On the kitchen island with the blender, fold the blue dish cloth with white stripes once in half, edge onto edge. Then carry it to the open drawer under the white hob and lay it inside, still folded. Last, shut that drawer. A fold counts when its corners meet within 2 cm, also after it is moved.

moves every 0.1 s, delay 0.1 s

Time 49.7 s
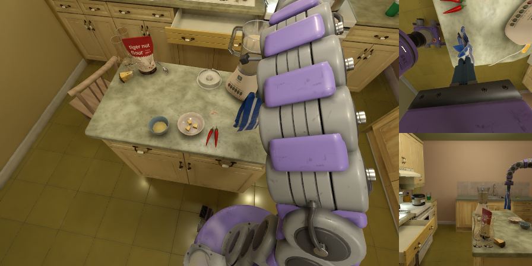C560 R555630369500600500512500599004e537542318

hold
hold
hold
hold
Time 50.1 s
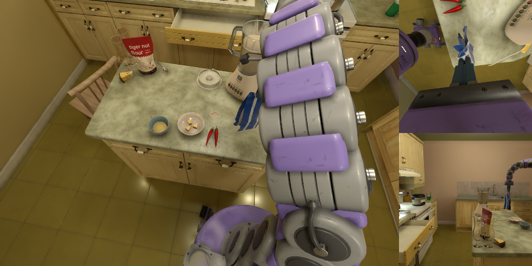C560 R555630369500600500512500599004e537542318

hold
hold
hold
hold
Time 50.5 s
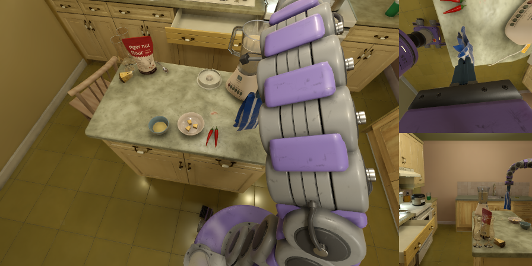C560 R555630369500600500512500599004e537542318

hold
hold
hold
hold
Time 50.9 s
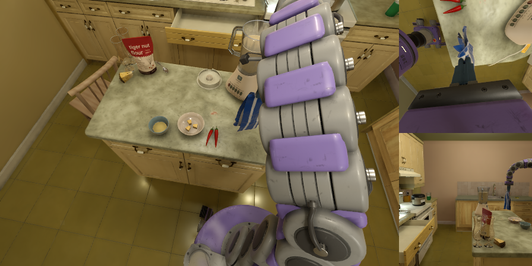C560 R555630369500600500512500599004e537542318

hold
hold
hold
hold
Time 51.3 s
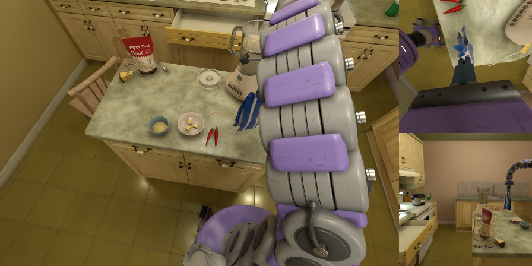C560 R555630369500600500512500599004e537542318

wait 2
B502496500
B505490500
B509483500
B513476500
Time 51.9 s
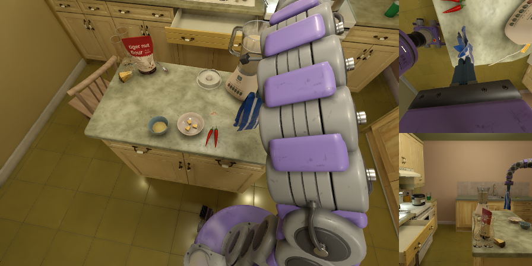C560 R556630369500600500512500599004e541542318

B516469501
B519463501
B522458500
B525454500
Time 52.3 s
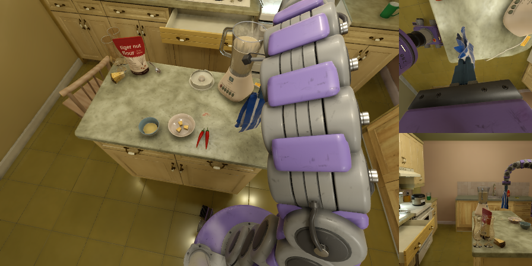C560 R557630369500600500512500599004e543542318

B528450501
B530446501
B531443501
B532441501
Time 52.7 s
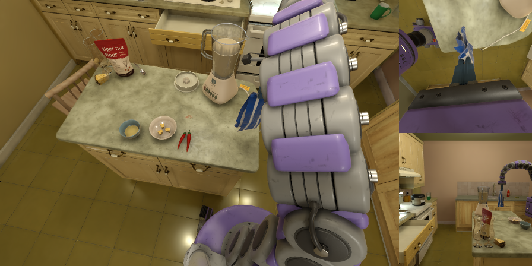C560 R557630369500600500512500599004e543542318

B533438501
B533438500
B534437500
B533438501
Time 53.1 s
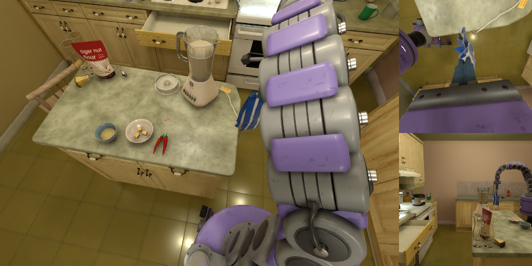C560 R556630369500600500512500599004e542542319

B533439501
B532441501
B531443501
B528447500
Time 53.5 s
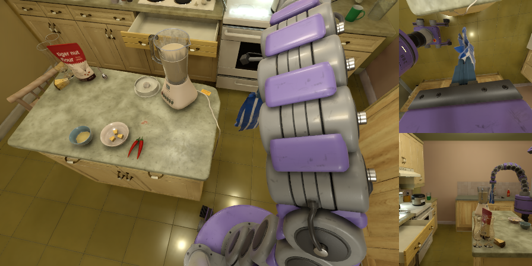C560 R555630369500600500512500599004e540542319

B526451500
B523457501
B521462501
B518467500
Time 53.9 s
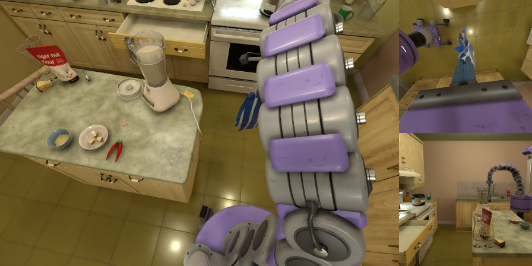C560 R554630369499600500512500599004e537542319

B514472500
B511479500
B508486500
B504493500
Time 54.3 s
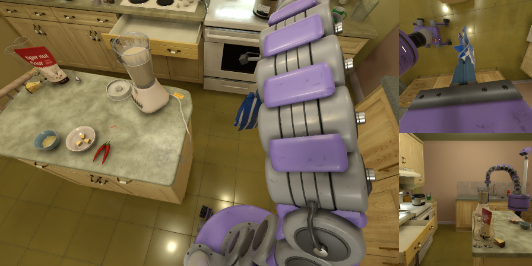C560 R554630370499600500512500599004e535543319

B504497500
B511499500
B524499500
B536498500
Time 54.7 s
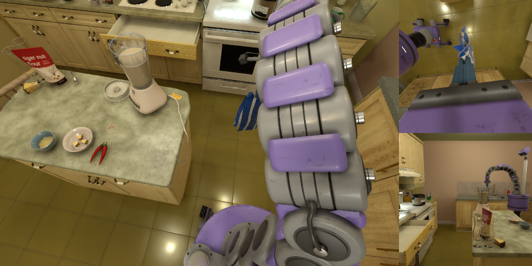C560 R554630370500600500512500599004e537543321

B546496501
B554496501
B561496500
B563496500
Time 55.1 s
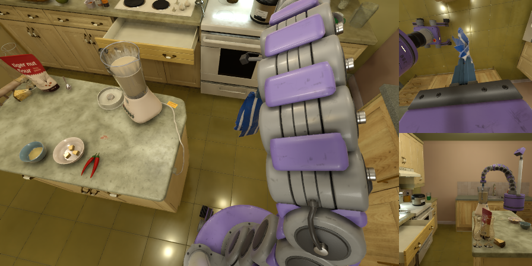C560 R555630370500600500512500599004e539542322

B563496500
B560497500
B554497500
B547497500
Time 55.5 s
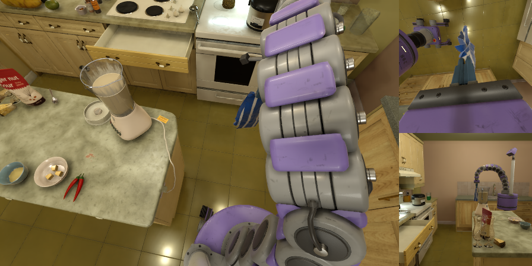C560 R555631369500600500512500599004e537542320

R500498497500500500500 B538498500
B526499500
B513499500
R499497496 B505500501
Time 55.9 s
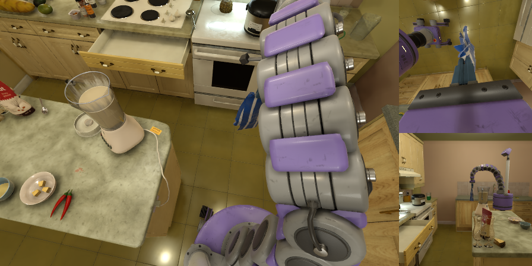C560 R554631369499600499512501599004e536542317

B506500502
B514500504
B522501506
B530501508
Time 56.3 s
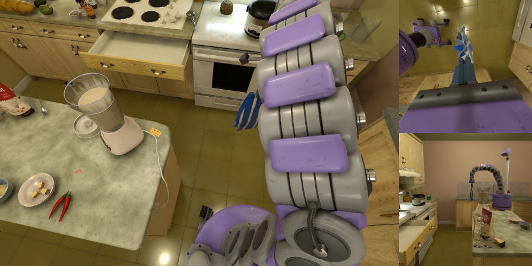C560 R555630370500600500512500599004e537542320

B537501509
B543502511
B549503513
B554502514
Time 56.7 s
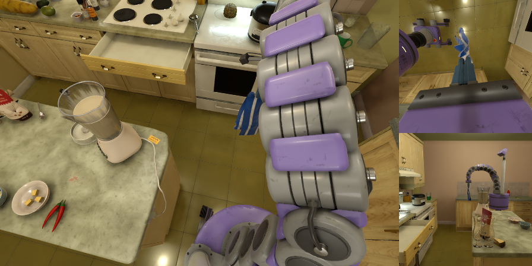C560 R555630370500600500512500599004e537543322

B559502515
B563503516
B565503517
B568504518
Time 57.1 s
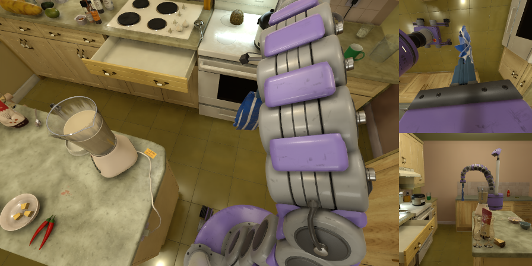C560 R555630369500600500512500599004e537542322

B570504518
B572504518
B572503519
B571503519
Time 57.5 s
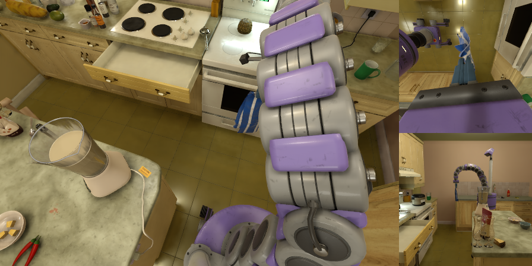C560 R555630369500600500512500599004e537542322

B570503518
B567503517
B564503517
B560503516
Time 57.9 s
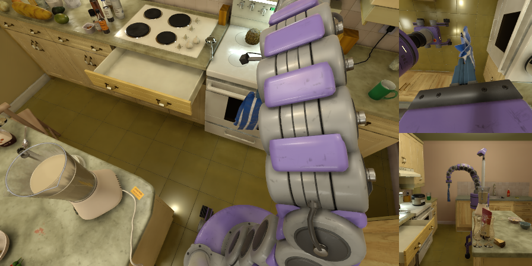C560 R554630369500600499512501599004e536542321

B557503515
B552502513
B546502512
B539502510
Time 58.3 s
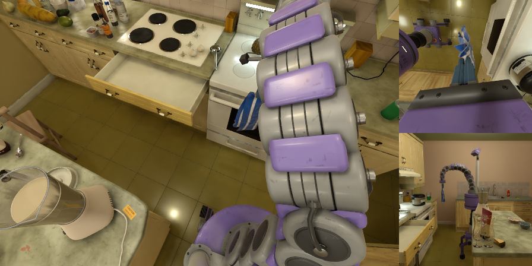C560 R555630369500600499512501599004e537542320

B533501508
B526501507
B519501505
B511500503
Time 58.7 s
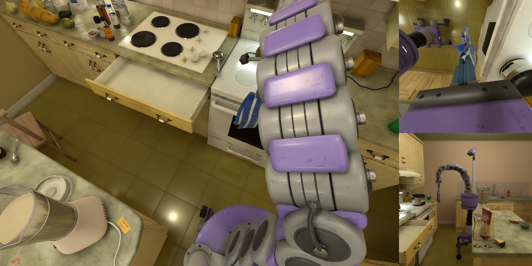C560 R555630369500600499512501599004e536542318

B505500502
B508500510
B520501524
B535502540
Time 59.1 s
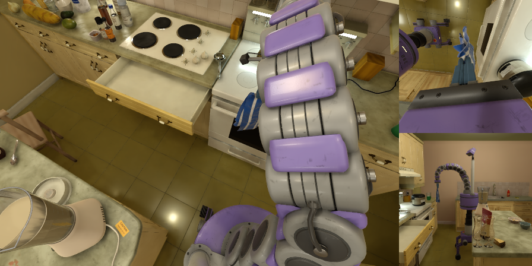C560 R555630370500600500512500599004e536542321

B547504553
B555505563
B559505568
B561505570
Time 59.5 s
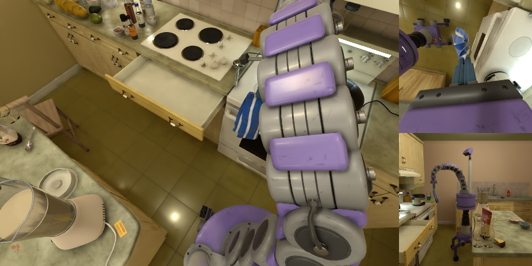C560 R554630370499600500512501599004e534543322

B558505566
B551504559
B541503548
B530502535
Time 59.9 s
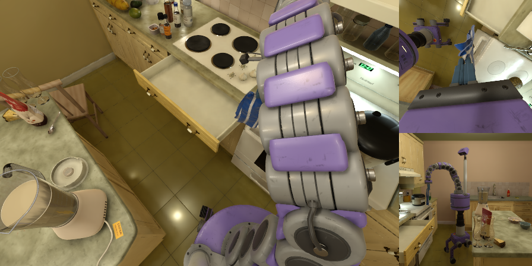C560 R554631369500600499512501599004e535542319

B517501519
B508500510
B513501516
B526502531
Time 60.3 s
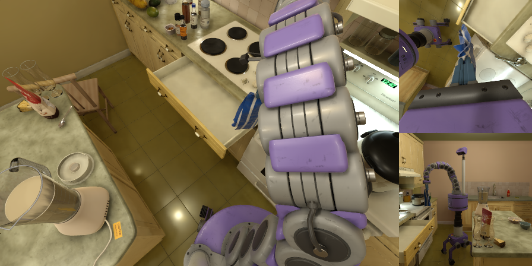C560 R555630369500600500512500599004e536542319

B539504547
B549506559
B555507566
B556507567
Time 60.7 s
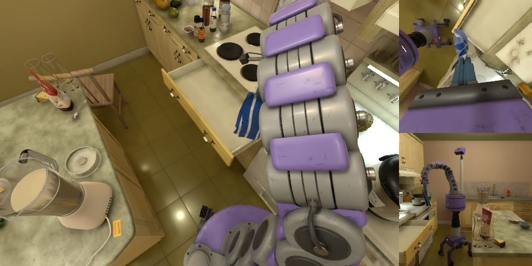C560 R554630370499600500512500599004e534543322

B553506563
B546505554
B535504542
B521502526
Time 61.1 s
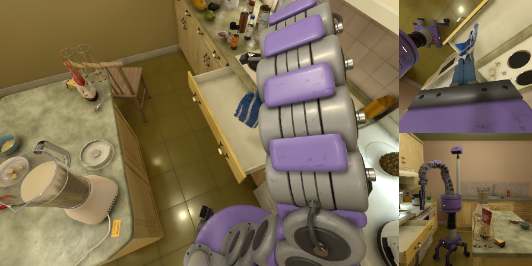C560 R554630369500600499512501599003e535542319

hold
hold
hold
hold
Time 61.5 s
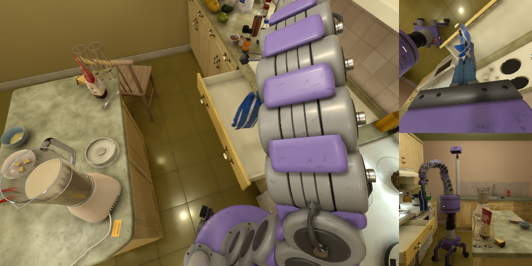C560 R555630369500600500512500599003e537542318

hold
hold
hold
hold
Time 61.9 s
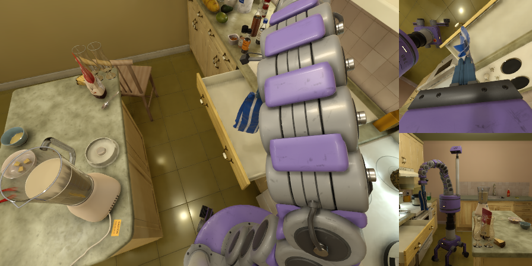C560 R555630369500600500512500599003e537542318

hold
hold
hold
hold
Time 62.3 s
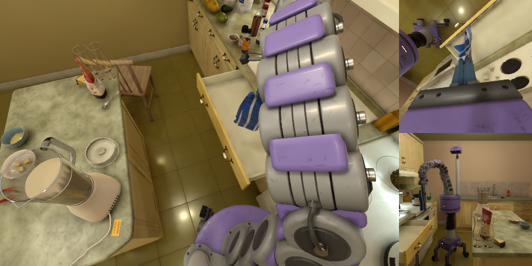C560 R555630369500600500512500599003e537542318

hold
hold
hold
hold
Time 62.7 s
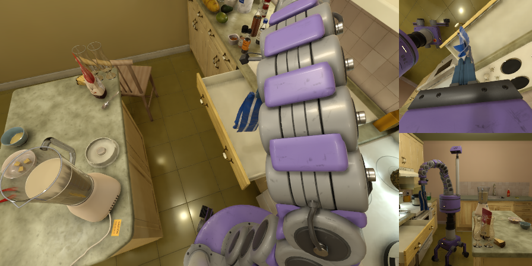C560 R555630369500600500512501599003e537542318

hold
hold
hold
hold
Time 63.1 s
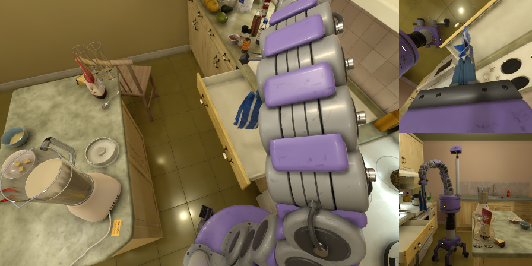C560 R555630369500600500512500599003e537542318

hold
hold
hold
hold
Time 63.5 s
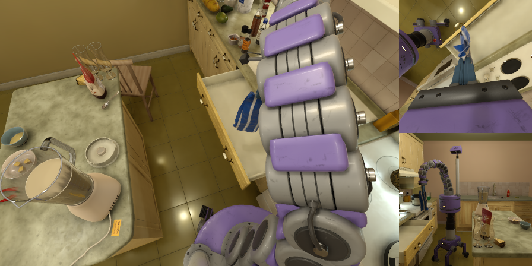C560 R555630369500600500512500599003e537542318

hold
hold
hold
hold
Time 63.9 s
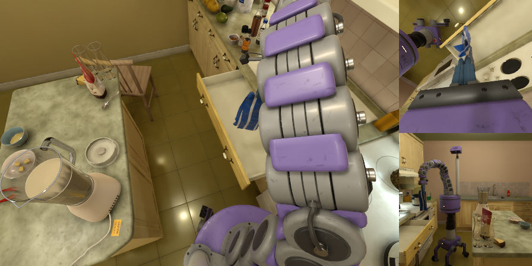C560 R555630369500600500512500599003e537542318

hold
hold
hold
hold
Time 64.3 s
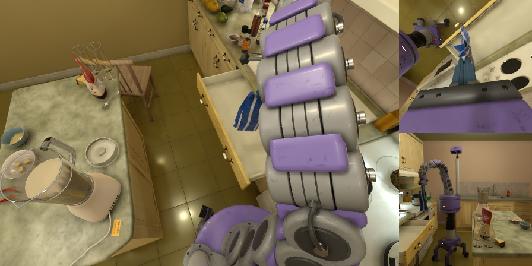C560 R555630369500600500512500599003e537542318

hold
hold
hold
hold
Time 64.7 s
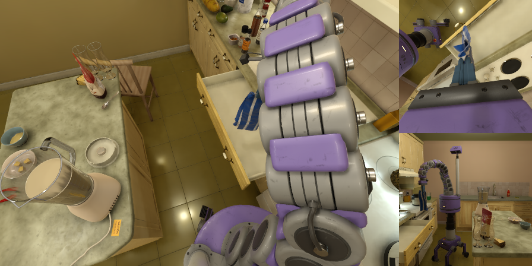C560 R555630369500600500512500599003e537542318

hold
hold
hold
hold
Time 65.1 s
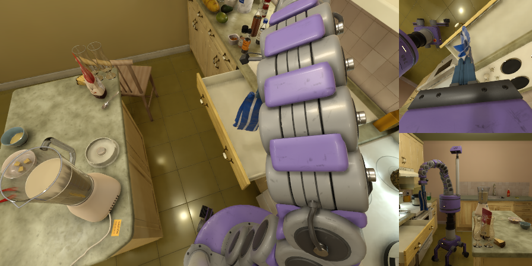C560 R555630369500600500512500599003e537542318

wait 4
R501508508501498500500
R502518520503496500500
R503527530505494501500
R503532536506492501500
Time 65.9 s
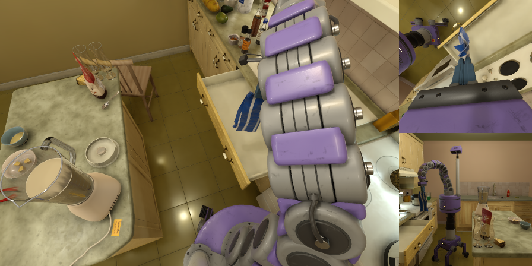C560 R555636375500600501509499600003e540548324

R503535538507492501500
R503535538507492501500
R502534539507492500500
R501535539507492500500
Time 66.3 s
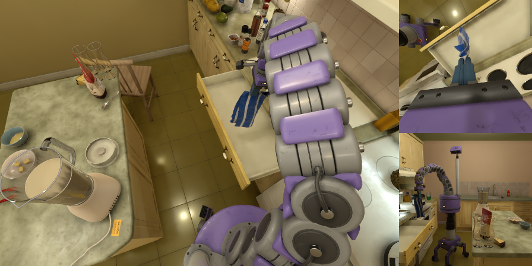C560 R556651392498600509497491600003e547562336

R502535539508492501500
R502534538508492501500
R502534538507492501500
R502534539507491501500
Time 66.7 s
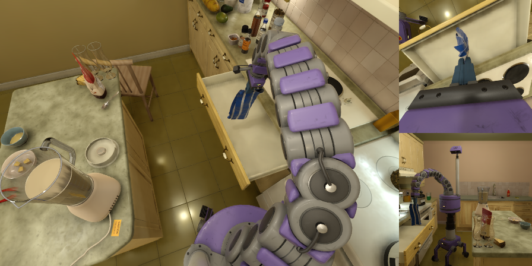C560 R556667409495598517486482597003e556580346

R501532539508492501500
R500531538507492501500e509544525
R501534533506493500500e504544524
R503538526505494500500e506550516
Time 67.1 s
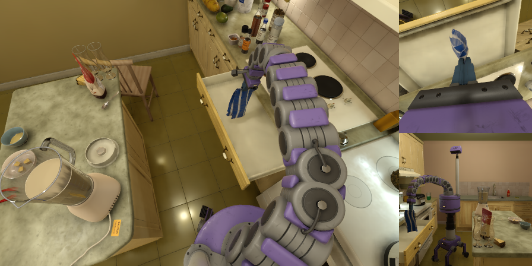C560 R557682426491597524475474593003e561599356

R506537510504495500500
R508534494502497499500
R509532481500499499500
R509529476499500499500
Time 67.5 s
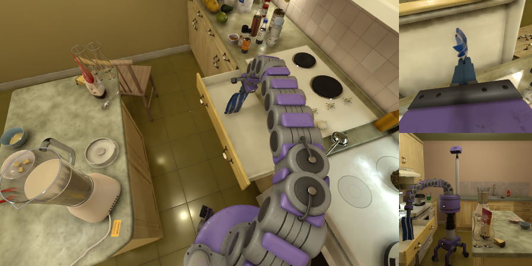C560 R559699428491596527469471591003e563611357

R509527472497500499500
R509525471497499499500
R510524469497500499500
R511522468497500499500
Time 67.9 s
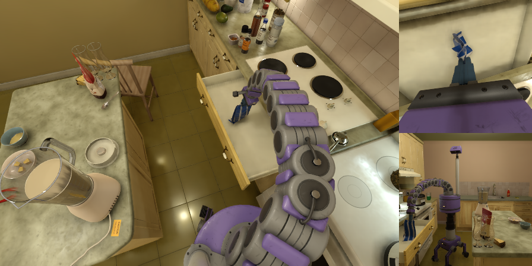C560 R563712417492597524469475592003e565612354

R511521468497500499500
R511521468496500499500
R511521469496500499500
R511522469497500499500
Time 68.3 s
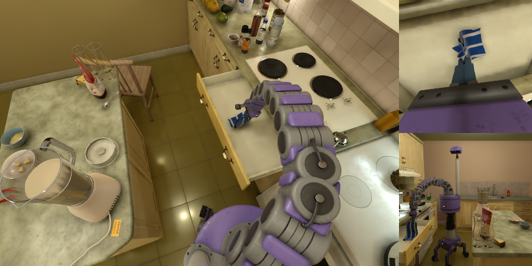C560 R568722404494598519469480593003e567614351

R510523467497499499500
R510521468497499499500
R511521467496500499500
R511521467496500499500
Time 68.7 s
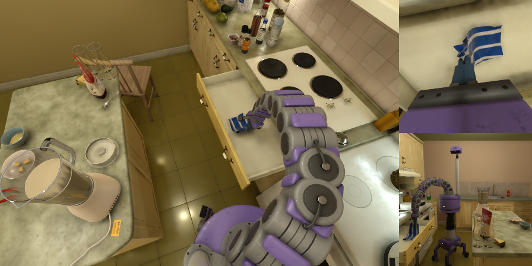C560 R572732390495599514468485593003e570619348

R511519468496500498500
R511519467496500498500
R511519466496500499500
R512519467496500499500
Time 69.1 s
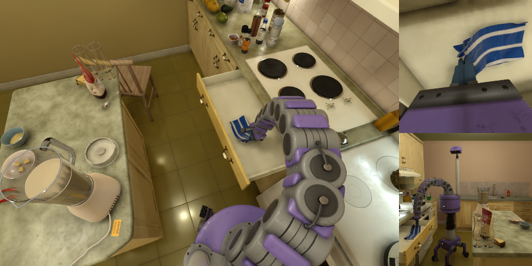C560 R577742376497600508468491594003e574624346

R512518467496500498500
R510519466496500498500
R510518467496500499500
R510517470497500499500
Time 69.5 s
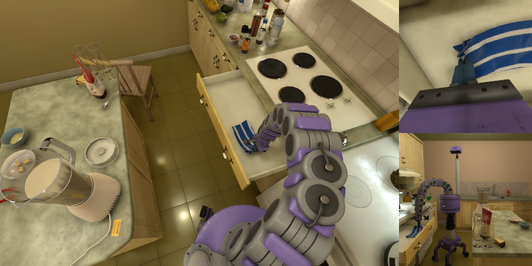C560 R582751362499600503468497595003e578630343

R508515476498500499500
R505513483
R502507490
hold
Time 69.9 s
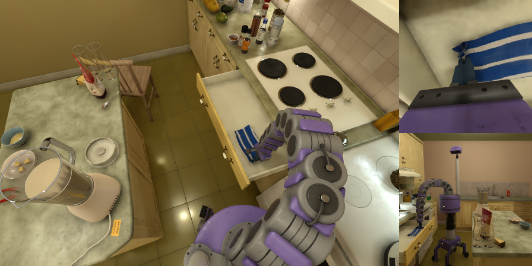C560 R585758353500600500468500595003e581635341

hold
hold
R500499499500500500517
hold
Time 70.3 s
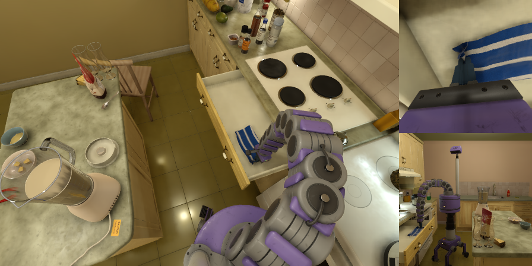C560 R585758353500600500468500595007e581635341

hold
hold
R500496499500500500510
R501487497
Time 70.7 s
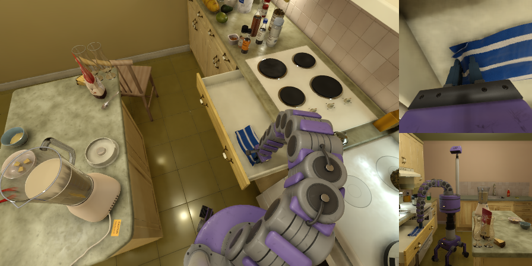C560 R585758353500600500468500595029e581635341

R501476496e496480496
R497465499e488469497
R492458503499500500500e481463502
R485456511e475462506
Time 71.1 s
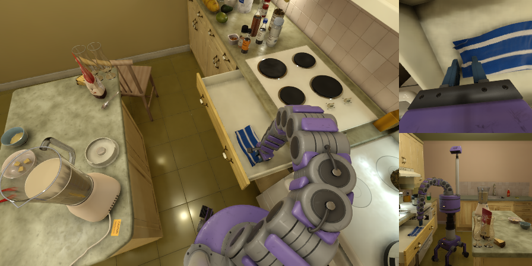C560 R584744353500600500468500595030e575622340

R477460516
R472468522
R468475526
R468479527
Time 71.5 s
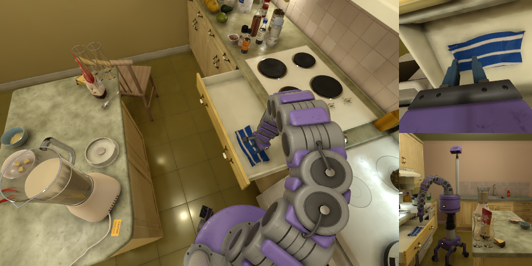C560 R573730363500600500468501595030e562610343

R469482526
R476486521
R483490514
R491494507
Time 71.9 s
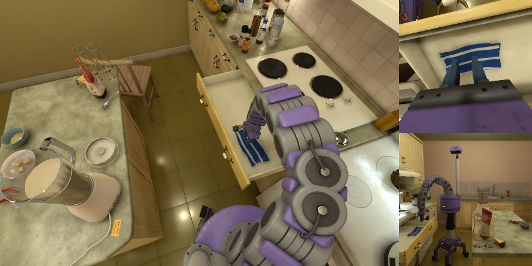C560 R562724372500600499468501595030e554607345

R497497502
hold
hold
hold
R505503495501491500470
